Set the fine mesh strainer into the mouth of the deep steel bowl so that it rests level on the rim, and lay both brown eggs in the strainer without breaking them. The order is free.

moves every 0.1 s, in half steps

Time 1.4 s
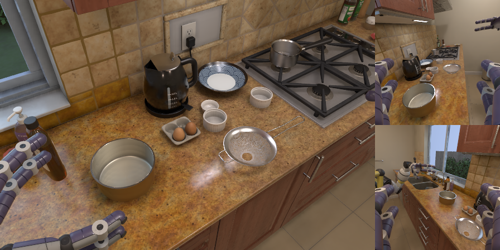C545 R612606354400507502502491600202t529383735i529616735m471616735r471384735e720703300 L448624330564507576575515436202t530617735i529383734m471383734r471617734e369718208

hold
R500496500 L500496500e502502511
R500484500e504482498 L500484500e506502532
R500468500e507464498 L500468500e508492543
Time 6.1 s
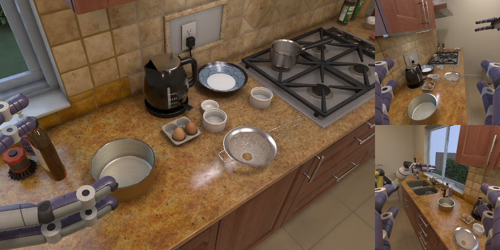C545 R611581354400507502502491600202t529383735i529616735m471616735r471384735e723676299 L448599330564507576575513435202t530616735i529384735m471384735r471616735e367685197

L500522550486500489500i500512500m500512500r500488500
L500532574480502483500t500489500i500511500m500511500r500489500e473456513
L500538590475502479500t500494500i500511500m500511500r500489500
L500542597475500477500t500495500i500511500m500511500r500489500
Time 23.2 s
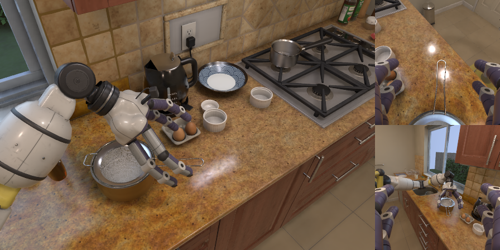C545 R611581354400507502502491600202t529383735i529616735m471616735r471384735e723676299 L497665393572570501502499400180t530601735i529396735m471395735r471604735e380664306

L501480538501474498500t500497500i500511500m500511500r500489500
L500480540503472500500t500496500i500512500m500512500r500488500
L500482540503472500500t500494500i500512500m500512500r500488500
L502482541503470500500t500493500i500512500m500511500r500488500
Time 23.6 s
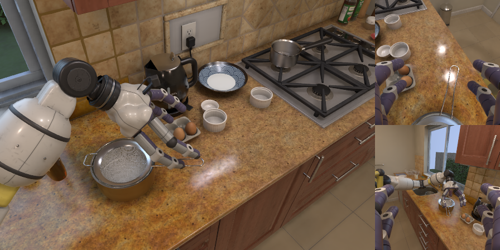C545 R611581354400507502502491600202t529383735i529616735m471616735r471384735e723677299 L497661402570570515522499402161t530596735i529410735m471409735r471590735e380662306

L503486540503470500500t500492500i500512500m500512500r500488500
L503490540503472500500t500492500i500512500m500512500r500488500
L501496538503472500500t500492500i500512500m500512500r500488500
L502502541503470500500t500491500i500512500m500512500r500488500
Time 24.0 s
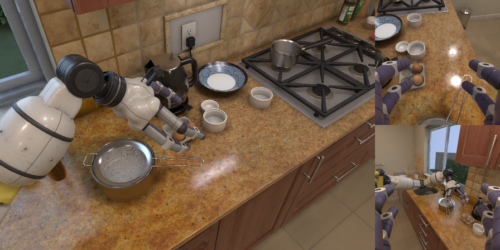C545 R611581354400507502502491600202t529383735i529616735m471616735r471384735e723676299 L498659412565570530543499410136t530586735i529424734m471423735r471575734e380661307

L503508540503470500500t500491500i500512500m500512500r500488500
L503520537503470500500t500490500i500512500m500512500r500488500
L503530537503472500500t500490500i500512500m500512500r500488500
L503536540503472500500t500490500i500512500m500512500r500488500e503510500
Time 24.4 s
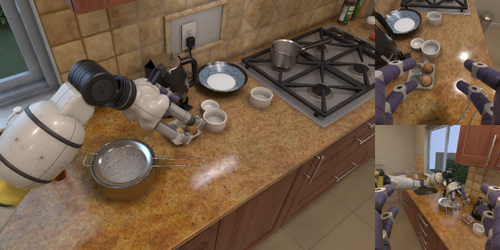C545 R611581354400507502502491600202t529383735i529616735m471616735r471384735e723676299 L498662421556570544562500421109t530573735i529439734m471438735r471561734e381662308

L505538541503472500500t500489500i500512500m500512500r500488500
L505538541503474500500t500488500i500512500m500512500r500488500
L504534538503476500500t500488500i500512500m500512500r500488500
L502530534502480501500t500488500i500511500m500512500r500490500
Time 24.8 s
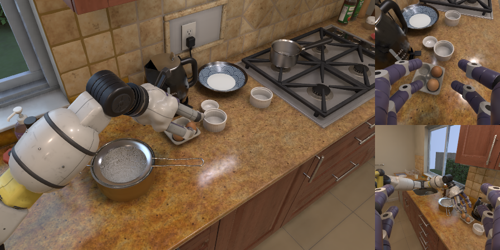C545 R611581354400507502502491600202t529383735i529616735m471616735r471384735e723676299 L499670431547570554576499435080t530559735i529453735m471452735r471546735e385665311

L501522526502486501500t500488500i500505500m500505500r500495500
L502516517502490501500t500488500i500504500m500504500r500497500
L500510510502494501500t500498500i500501500
Lt500498499i500507499m500507499r500494499
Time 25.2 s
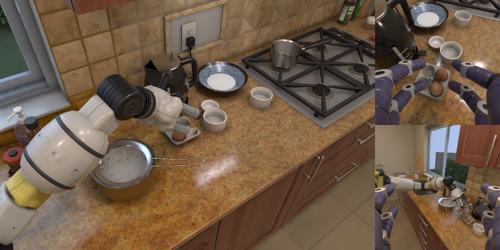C545 R611581354400507502502491600202t529383735i529616735m471616735r471384735e723676299 L499674435542570558581500441060t530545735i529460734m471459735r471541734e387667312

Lt500495500i500501500m500501500r500499500
Lt500495500
Lt500496500
L500510500t500498500i500498500
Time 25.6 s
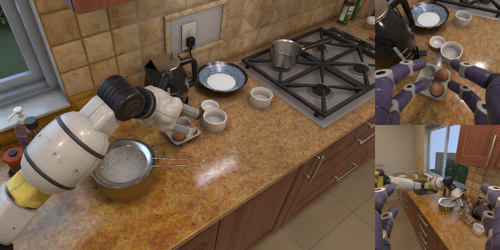C545 R612581354400507502502491600202t529383735i529616735m471616735r471384735e723677299 L499674435542570558581500441055t530542735i529461734m471461735r471539734e387667312

L497528500
L497540500
L499540502
L500536500
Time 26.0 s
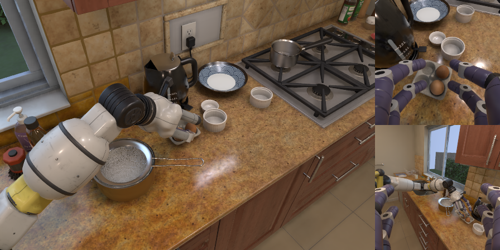C545 R611581354400507503502491600202t529383735i529616735m471616735r471384735e723677299 L498681435542570558581500441054t530540735i529460734m471461735r471539734e386670310

L500528500
L498520499t500488500i500511500m500512500r500489500
L500512500
L500506500t500488500i500512500m500512500r500488500
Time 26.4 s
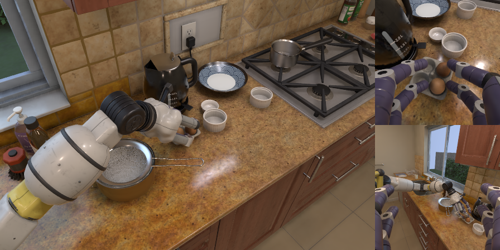C545 R611581354400507502502491600202t529383735i529616735m471616735r471384735e723677299 L498686435542570558581500441038t530531735i529467734m471468735r471532735e386672308

Lt500499499i500502499m500503499r500497499
Lt500498499i500504499m500506498r500494498
L500502500t500497498i500506497m500510496r500490496
Lt500495498
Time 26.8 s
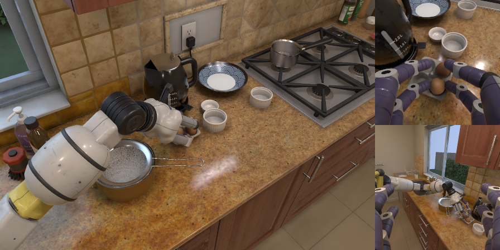C545 R612581354400507502502491600202t529383735i529616735m471616735r471384735e723677299 L498686435542570558581500441025t530526733i529475732m471471734r471530734e386672308

L500498500i500505498
L500480500
L500456500i500501500e500480510
L496436495e498470513
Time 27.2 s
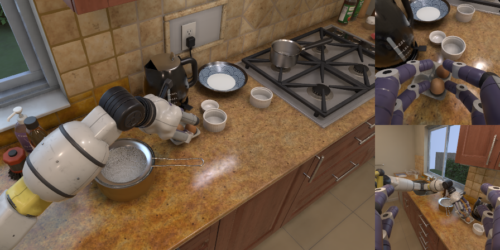C545 R611581354400507502502491600202t529383735i529616735m471616735r471384735e723676299 L498680435542569558581500441020t530524732i529478731m471471734r471530734e386670309

L492426491e498466516
L482422481497500500500
L471422471496500502500
L455436454494502505500
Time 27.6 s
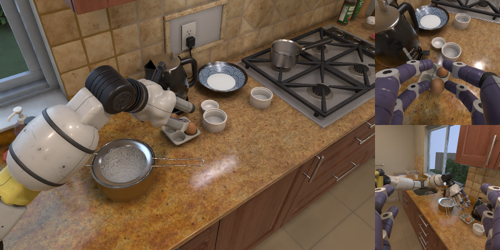C545 R612581354400507502502491600202t529383735i529616735m471616735r471384735e723677299 L493663430541571557581501441020t530523732i529478731m471471734r471530734e384662311

L441460441490502507500
L434482438488502506500
L432494434487502508500
L431500432486502509500
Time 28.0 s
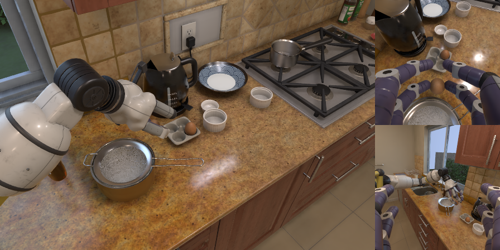C545 R611581354400507503502491600202t529383735i529616735m471616735r471384735e723677299 L478659416538577552580501441020t530523732i529478731m471471734r471530734e374655302

L434502434484502508500
L433506436484502508500
L438508439486502509500
L447510448486502509500
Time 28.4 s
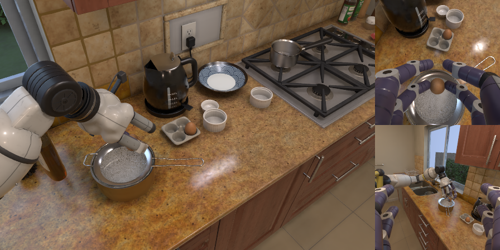C545 R611581354400507503502491600202t529383735i529616735m471616735r471384735e723677299 L464661402533583545580501440020t530523732i529478731m471471734r471530734e365648290

L457508458487502508500
L468506469
L478506479492500504500e489484484
L488504489
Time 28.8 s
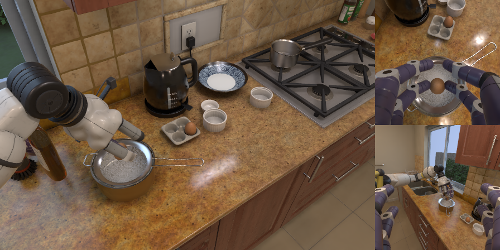C545 R611581354400507502502491600202t529383735i529616735m471616735r471384735e723677299 L457662395531586540580500439020t530523732i529478731m471471734r471530734e361643283

hold
hold
hold
hold
hold
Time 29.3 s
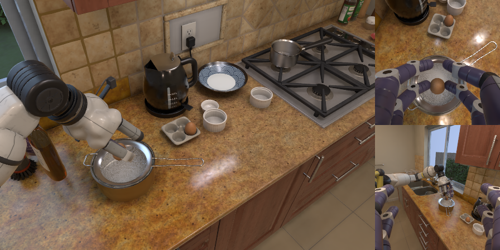C545 R611581354400507502502491600202t529383735i529616735m471616735r471384735e723676299 L457662395530587540580500439020t530523732i529478731m471471734r471530734e361643284

hold
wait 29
L500526500
L501552498
L503562500
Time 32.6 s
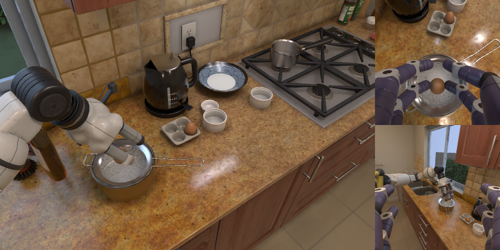C545 R612581354400507503502491600202t529383735i529616735m471616735r471384735e723676299 L457668395530587539580500439020t530523732i529478731m471471734r471530734e360643282

L501558498
L501544498
L498528499
L500522500
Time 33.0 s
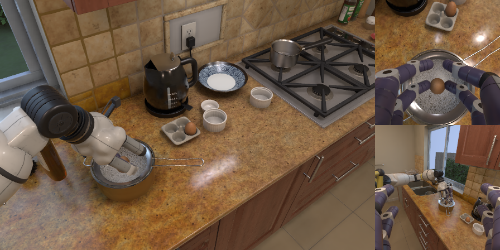C545 R611581354400507503502491600202t529383735i529616735m471616735r471384735e723676299 L457678395530587540580500439020t530523732i529478731m471471734r471530734e359644278

L500518500
L500512500
hold
hold
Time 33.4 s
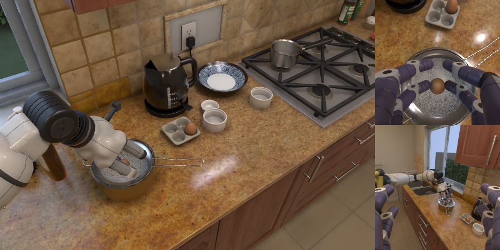C545 R611581354400507502502491600202t529383735i529616735m471616735r471384735e723676299 L457681395530587540580500439020t530523732i529478731m471471734r471530734e358644277

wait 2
Lt500501500i500499500m500508497r500492497
Lt500505502i500495502m500503499r500496499
Lt500509502i500490503m500497500r500502500
Lt500509503i500489503m500496501r500503501
Lt500506501m500496500r500504500
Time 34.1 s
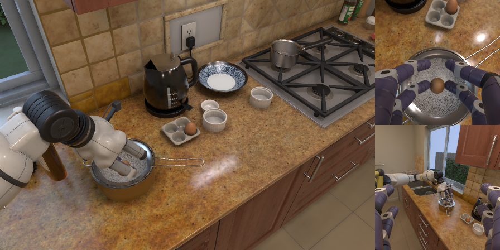C545 R611581354400507502502491600202t529383735i529616735m471616735r471384735e723676299 L457681395530587540580500439036t530531734i529470734m471469734r471531734e358644277

Lr500503500
L500486500r500501500
L500462500
L498438496t500506500i500494500m500494500r500506500
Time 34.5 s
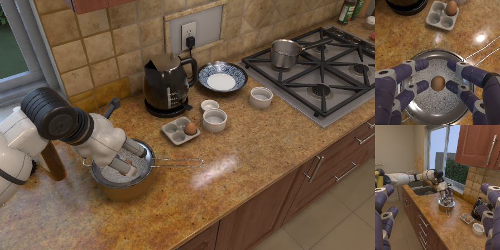C545 R611581354400507502502491600202t529383735i529616735m471616735r471384735e723676299 L457677395531586540580500439042t530534734i529466735m471466734r471534735e359644278

L494422491
L504422501500502500500
L526434522501506498500
L550462547501508498500i500499500
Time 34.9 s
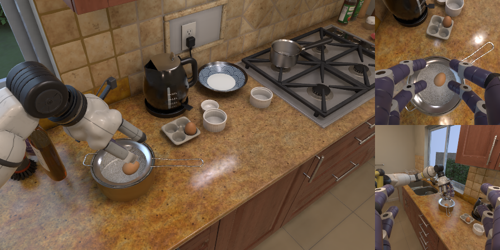C545 R611581354400507502502491600202t529383735i529616735m471616735r471384735e723676299 L459660396532586540578500438053t530540734i529461735m471460734r471540734e362644286

L567492564501510498500
L575510570503512500500
L578516573504512498500
L578516573505510496500
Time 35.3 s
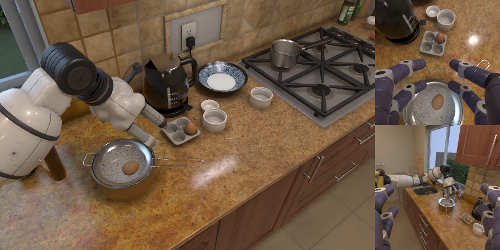C545 R611581354400507502501491600202t529383735i529616735m471616735r471384735e723676299 L475660410537585537572499431054t530540734i529460735m471460734r471540734e376652306

L576516572507510498500
L576516572507510498500e558516560
L576518572507508498500
L576522572508508496500
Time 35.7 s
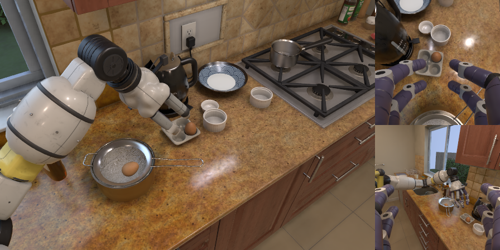C545 R611581354400507502501491600202t529383735i529616735m471616735r471384735e723676299 L492664426542584535566498425054t530540734i529460735m471460734r471540734e391655321

L572530568508508496500
L562536561508508496500
L553538552507506498500
L540534537506502499500
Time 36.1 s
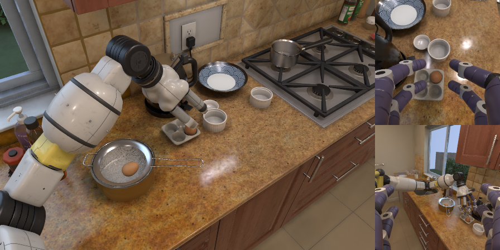C545 R611581354400507502502491600202t529383735i529616735m471616735r471384735e723676299 L505670437546582533560499420054t530540734i529460735m471460734r471540734e404659330

L525524523506500499500
L512514514
L504508505
L502504501
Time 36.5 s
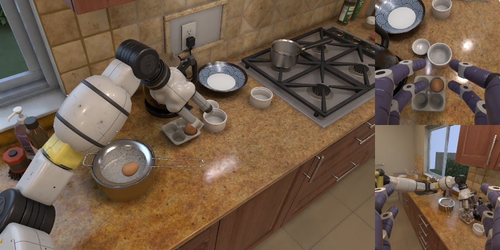C545 R611581354400507502502491600202t529383735i529616735m471616735r471384735e723676299 L510674442547582534559500420054t530540734i529460735m471460734r471540734e407661331

hold
L499500502501500498500
hold
hold
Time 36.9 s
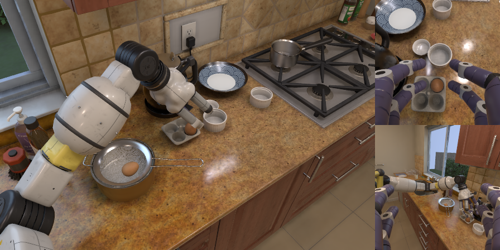C545 R611581354400507503502491600202t529383735i529616735m471616735r471384735e723677299 L510674442547581535560500420054t530540734i529460735m471460734r471540734e406662331

L500518500
L500536500
L500546503
L499542502
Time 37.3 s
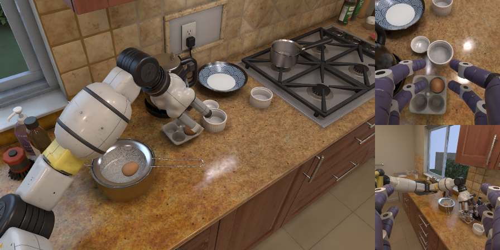C545 R611581354400507503502491600202t529383735i529616735m471616735r471384735e723677299 L510681442547581535560500420054t530540734i529460735m471460734r471540734e406664329

L500530500
L500524497t500494500i500506500m500505500r500494500
L500516500t500488500i500512500m500511500r500488500
L500510500t500488500i500512500m500511500r500488500
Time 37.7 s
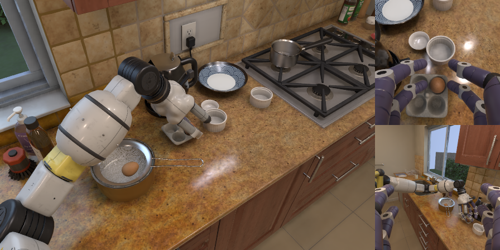C545 R611581354400507502502491600202t529383735i529616735m471616735r471384735e723676299 L510686442547581535560500420043t530534735i529465735m471464734r471535735e405667328

Lt500499500i500502500m500501500r500499500
Lt500499499i500504498m500503499r500496498
Lt500496498i500507497m500507497r500492497
Lt500491498i500511497m500512497r500488497
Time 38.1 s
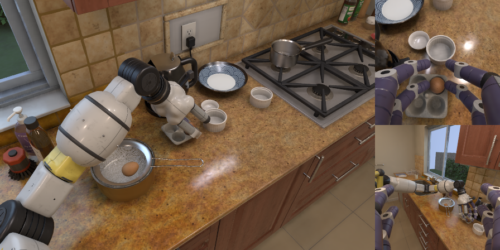C545 R611581354400507502502491600202t529383735i529616735m471616735r471384735e723676299 L510687442547581535560500420030t530529734i529473733m471470734r471529734e405667328

hold
L502490501
L502470501e500480507
L498446499
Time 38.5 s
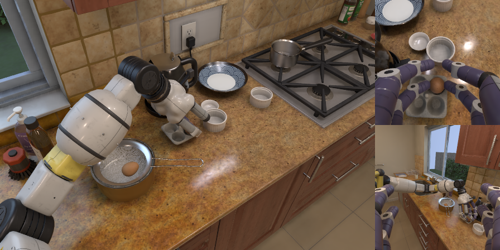C545 R611581354400507502502491600202t529383735i529616735m471616735r471384735e723676299 L511684443547581535560500420016t530522732i529481731m471470734r471529734e405666328

L492428494500496500500
L484426485499488502500
L469424477499480502500
L455430469500474500500
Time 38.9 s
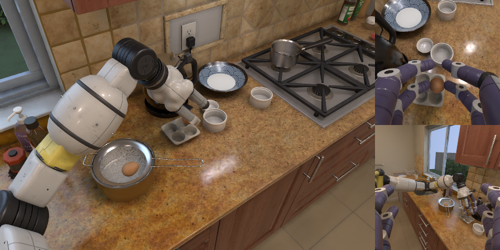C545 R612581354400507503502491600202t529383735i529616735m471616735r471384735e723676299 L506668440544581539567500425015t530522732i529481731m471470734r471529734e403659329

L444450461500470500500
L439476458497468500500
L439490458497466500500
L438494456497466500500
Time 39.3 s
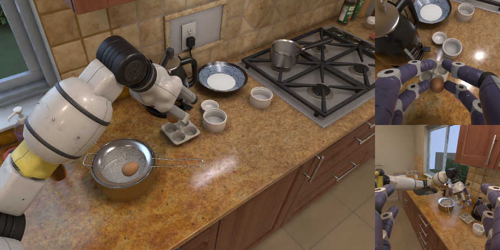C545 R612581354400507503502491600202t529383735i529616735m471616735r471384735e723677299 L493660431532581550584500445015t530522732i529481731m471471734r471529734e393656322

L436496455497466500500
L436500455497468500500e457486461
L436502452496466502500e459484462
L436502452496466502500
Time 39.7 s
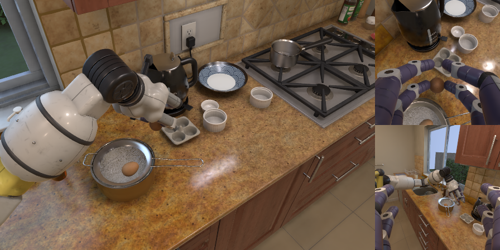C545 R611581354400507503502491600202t529383735i529616735m471616735r471384735e723677299 L478660422519580557595500469015t530522732i529481731m471471734r471529734e383654313

L435506454494466501500
L435508454494466501500
L435508454496466502500
L441506456496470502500
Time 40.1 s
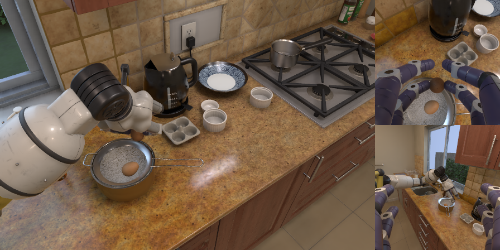C545 R611581354400507503502491600202t529383735i529616735m471616735r471384735e723677299 L463661412504581559600499495015t530522732i529481731m471471734r471529734e375652305

L449508462496474502500
L459506472496478502500
L473504483496484502500
L483504490496490502500
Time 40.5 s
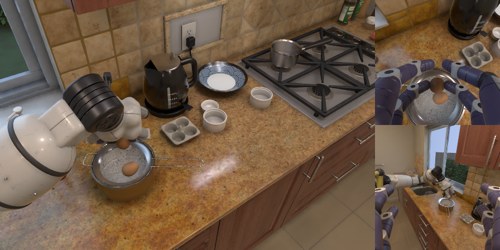C545 R611581354400507503502491600202t529383735i529616735m471616735r471384735e723676299 L453661405494581559599499511015t530522732i529481731m471471734r471529734e371650300

hold
hold
hold
L500522500
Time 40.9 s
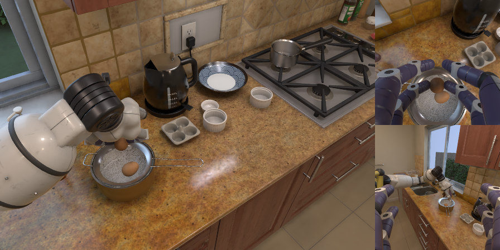C545 R611581354400507502502491600202t529383735i529616735m471616735r471384735e723676299 L452662405493582557599500513015t530522732i529481731m471471734r471529734e372650300

L500542500e490508483
L500550500e490504483
L500542500e492504484
L501532498
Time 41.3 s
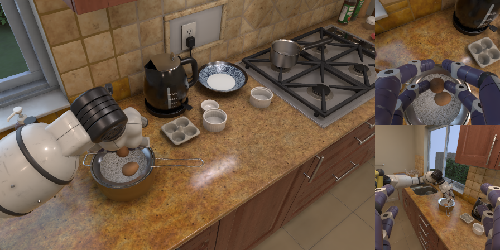C545 R611581354400507502502491600202t529383735i529616735m471616735r471384735e723677299 L452671405492582557599500513015t530522732i529481731m471471734r471529734e370652297

L498524499
L498518499
L500518500
L500510500
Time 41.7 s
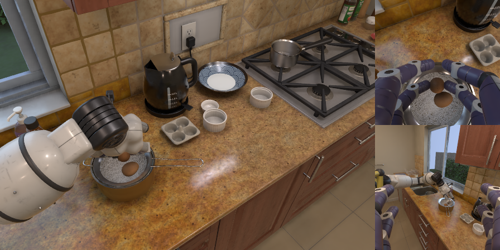C545 R611581354400507502502491600202t529383735i529616735m471616735r471384735e723676299 L452676405492582557599500513015t530522732i529481731m471471734r471529734e369653295

hold
hold
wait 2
Lt500501500i500499500m500508497r500492497
Lt500506501i500494501m500503499r500497499
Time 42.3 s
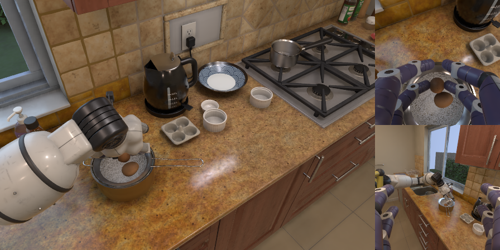C545 R611581354400507502502491600202t529383735i529616735m471616735r471384735e723677299 L452676405493582557599500513015t530522732i529481731m471470734r471529734e369653295

Lt500510502i500488503m500498500r500503500
Lt500510502i500487503m500496501r500505501
Lm500496500r500505500
hold
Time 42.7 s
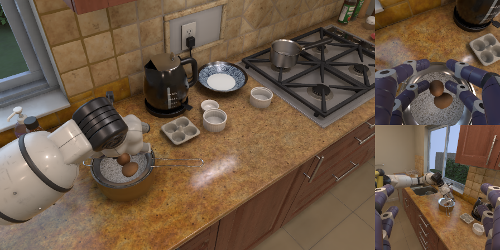C545 R611581354400507502502491600202t529383735i529616735m471616735r471384735e723677299 L452676405493582557599500513039t530533734i529468734m471467734r471533734e369653295

L500488500i500498500m500499500r500501500
L500468500
L501444496
L502428491
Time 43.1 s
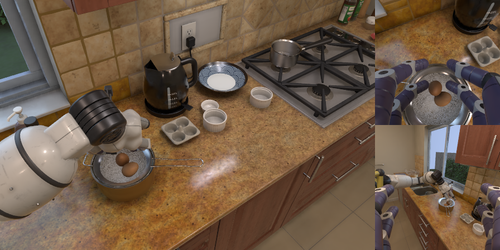C545 R611581354400507502502491600202t529383735i529616735m471616735r471384735e723677299 L452670404493581558599500513041t530533735i529466734m471466734r471534734e370652297

L504420481t500512500i500488500m500488500r500512500
L506418465t500524500i500476500m500476500r500524500
L509426447t500522500e502464514
L511444431e488448496
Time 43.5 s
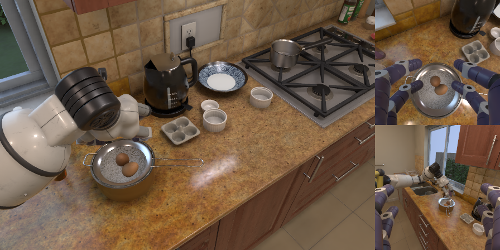C545 R612581354400507502502491600202t529383735i529616735m471616735r471384735e723677299 L453652397493581558599500513081t530554735i529447735m471447735r471553735e371646300

L511460428e484448485
L509470434e485456484
L508478449e486462485
L506488465e493474490
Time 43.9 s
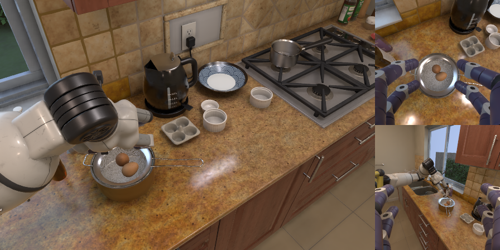C545 R611581354400507502502491600202t529383735i529616735m471616735r471384735e723677299 L455645382492581559599500513089t530557735i529443734m471443734r471557734e367636296

L503492482e498484496
L500500493e502496501
hold
hold
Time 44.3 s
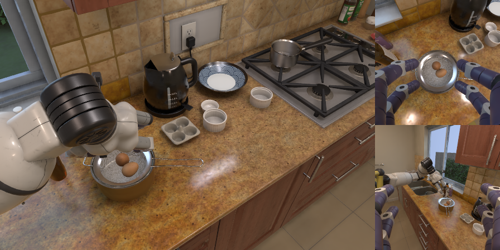C545 R611581354400507503502491600202t529383735i529616735m471616735r471384735e723677299 L455644380492581558599500513089t530557735i529443734m471443734r471557734e366634296

L501498498
hold
hold
hold
